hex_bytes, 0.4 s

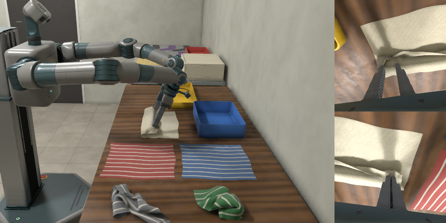R -43 628 1395, -38 93 0, 0 0 -100, 2. L -45 625 1629, -38 93 0, 1 0 -100, 28. Base. Camera 676, 1 37 93, 100 -2 0

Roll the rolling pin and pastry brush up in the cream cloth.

800800800800800800FFF7E57FB75B800800800C83800800800
